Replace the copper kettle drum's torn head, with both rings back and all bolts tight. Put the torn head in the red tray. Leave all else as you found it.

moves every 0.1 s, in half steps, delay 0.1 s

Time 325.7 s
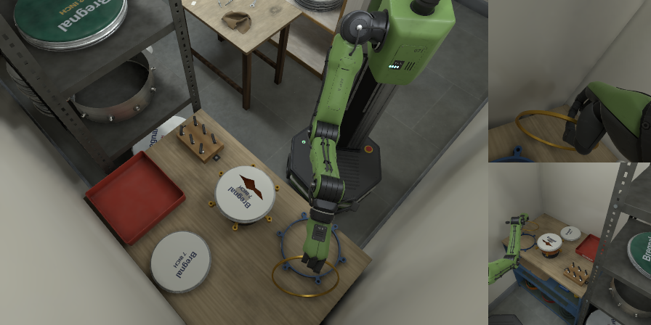C563 R551740294490593465475463410000t517540606i520550607m507545563r490543556e569737396

R519554563521502494500
R519560559519500495500t501503499i500498499
R517566551519500495500i500499499m500499502r500499501
R515568546519502495500t501502499m500499503r500499503
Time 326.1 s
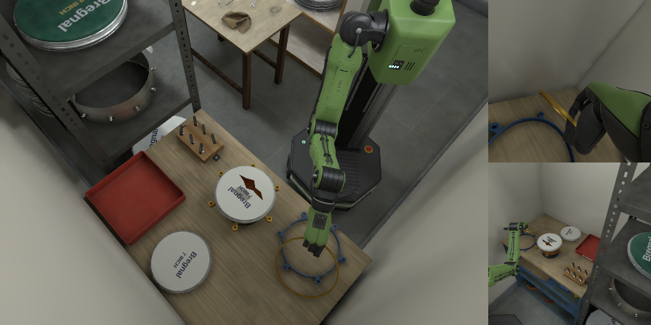C563 R555752308494597478473477407000t517539606i520550607m507545563r490543556e570745404

R511566536519502493500t500502499i500499499m500499504r500499503
R508562529519502495500
R508558521518502496500r500499502
R505552515513502495500m500500501
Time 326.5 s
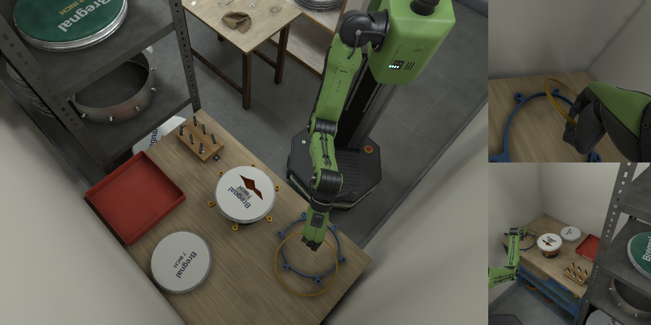C563 R557766316497600492471491405000t517539606i520551608m507544567r490542559e572750409

R504546511511502496500r500500501
R503538508510500498500
R502528506
R501520504502500499500
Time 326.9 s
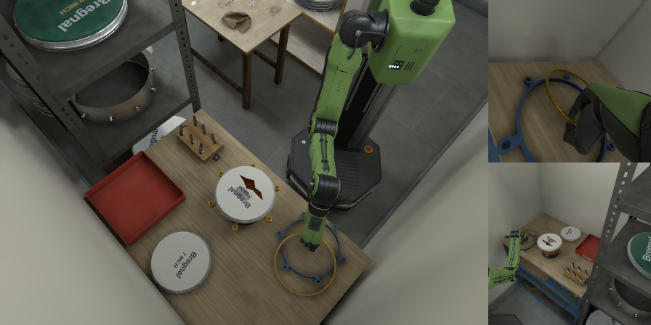C563 R558775318500600500470500405000t517539606i520551608m507544568r490541560e573751410

R501512502
Rt501501499
hold
hold
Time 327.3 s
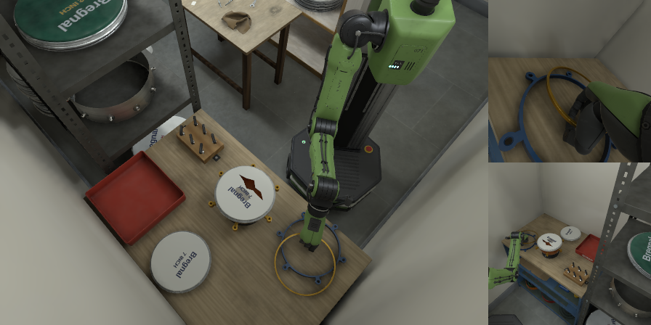C563 R558777319500600500470500405000t517539606i520551608m507544568r490541560e573751411

hold
Rt500500499i500500499m500500501
Rt500495500i499507500m500500503r500499502
Rt500489500i498515501m500500505r500499505
Rt500489501i498516501m500500505r500499505
Rt500490501
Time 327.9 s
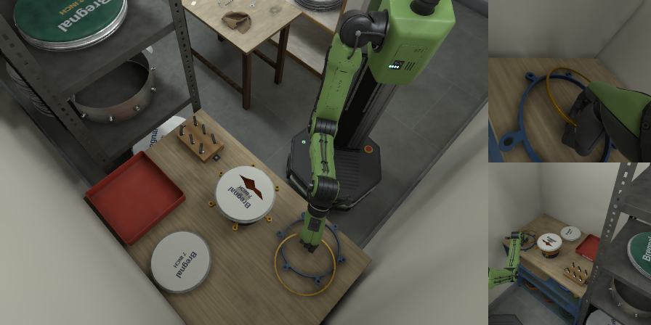C563 R558777319500600500470500405002t517534606i519558608m507544571r490540563e573751411

Rt500494500i499504500
Rt500499500i499500500
Ri500499500
R500486500
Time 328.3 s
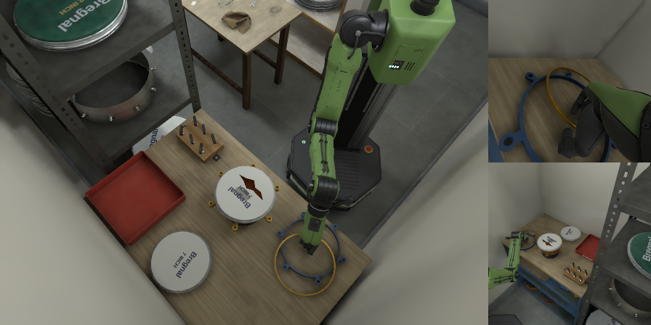C563 R558777319500600500470500405017t517524607i517568608m507544574r490540566e573751411

R500460500
R499432498500502500500
R499408496
R499396498
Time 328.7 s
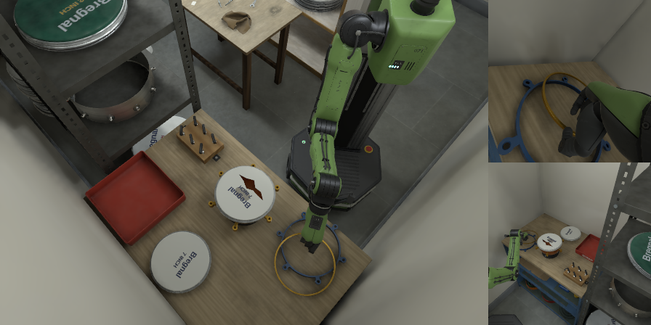C563 R558769318500600500469500405015t517526607i517567608m507544574r490540566e572750409

R501392502
R501416504
R501458504
hold
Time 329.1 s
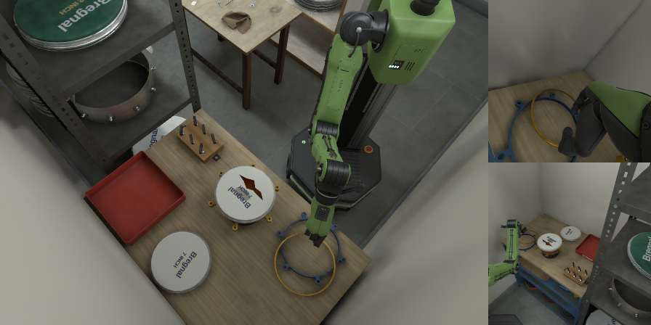C563 R558748318500600500469500405015t517526607i517567608m507544574r490540566e571743401

hold
R499500498
R499478504498502501500t499492500i499509499
R497442514492502503500t497486506i497517508
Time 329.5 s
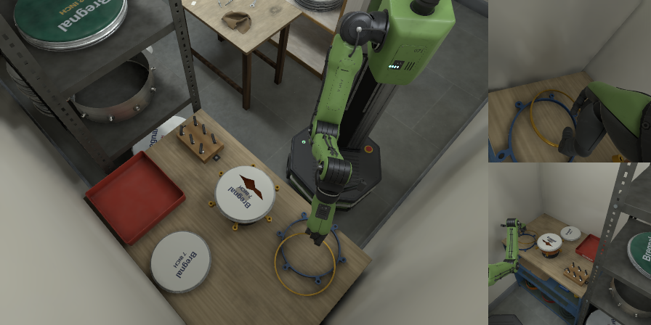C563 R558747319500600500469500405015t517526607i517567608m507544574r490540566e571742400

R496416523487502505500t497486509i498513509
R496408531487502505500i499508507
R499410537487502505500i500503503
R500412540487504505500t500498502
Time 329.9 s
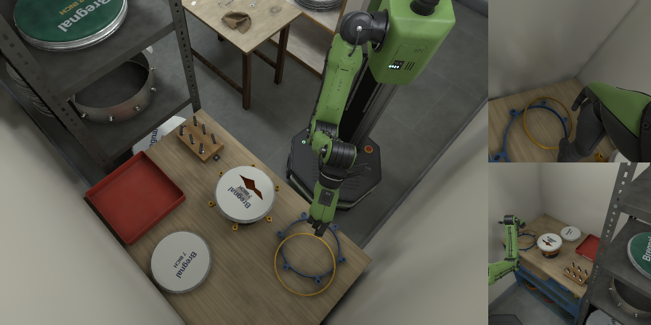C563 R558734322498600493468493406037t515512614i515583616m507544574r490540566e569740398

R502434533491502503500t501498501
R500468517
R501494502500500500500
hold
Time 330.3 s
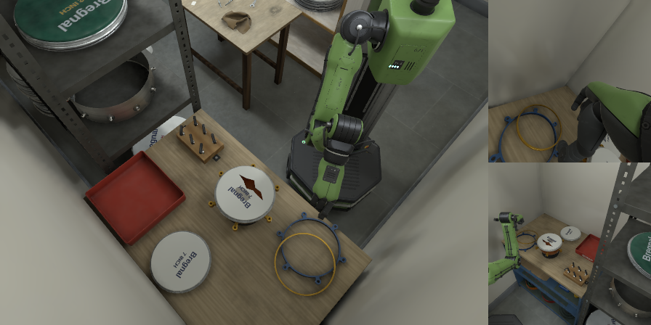C563 R557718329494599485467484407041t515508617i515585618m507544574r490540566e567737396

hold
R501500502
hold
B500500491
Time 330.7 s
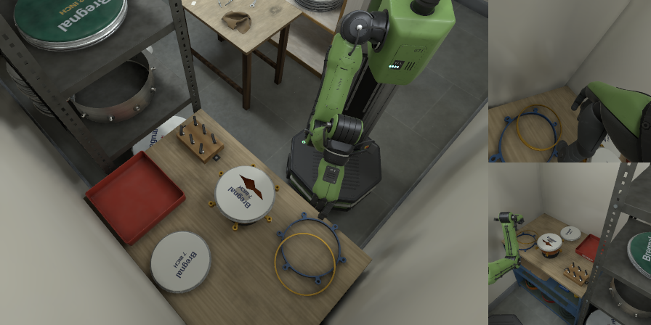C563 R557718329495599485467484407041t515508617i515585618m507544574r490540566e567737396

B500500475
R498500501 B500500457
B500500444
R496500501 B500500436
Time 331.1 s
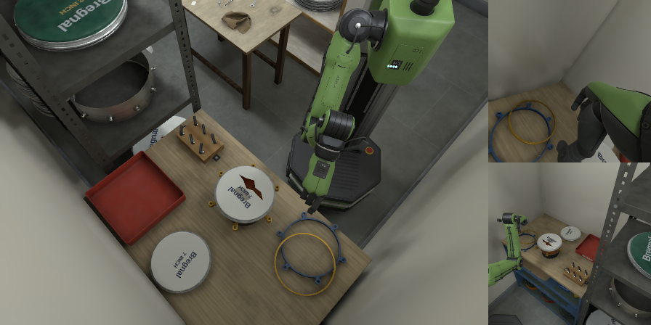C563 R548718334493599486461484409041t515508617i515585618m507544574r490540566e562737401

R498500501500502500500 B500500432
B500500436
R503500501500500500500 B500500444
B500500457
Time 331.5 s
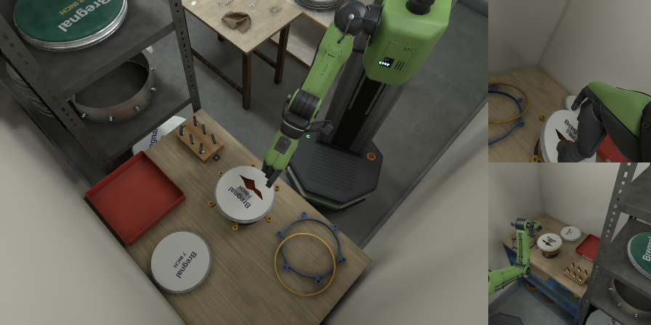C563 R523718353491599487443484419041t515508617i515585618m507544574r490540566e550737416

B500500473
R501498497 B500500490
hold
R501500497
